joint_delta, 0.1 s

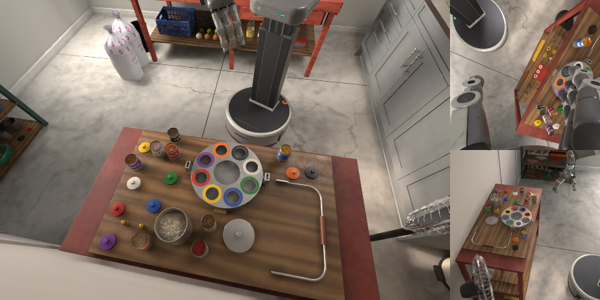R joints -10 15 -18 106 -1 77 -87, 539 22 380, -5 24 -97, 67 73 15, 152, tips 0 -92 176, 30 90 178, 0 90 178, -30 90 178. Torso joints 888. Base. Camera 1185 446 834, -41 -29 -87, -55 83 -2

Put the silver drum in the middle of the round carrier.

R441516428525574470591500t500500500i500500500m500500500r500500500
